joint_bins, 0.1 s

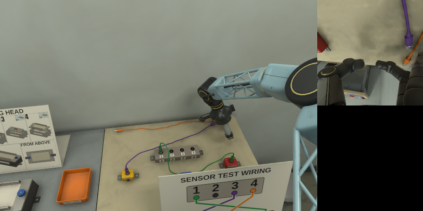R joints 25 68 38 78 112 -70 -142, 816 -151 891, -12 -42 -90, 99 -4 -12, 27, tips 0 -26 158, 30 123 158, 0 24 160, -30 122 159. Torso joints 618. Base. Camera 169 183 1719, 72 1 -69, -3 -100 -4

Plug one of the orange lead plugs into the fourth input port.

128 129 128 127 128 128 127 46 128 128 128 128 128 128 128 128 128 128 128 128 128 128 128 128
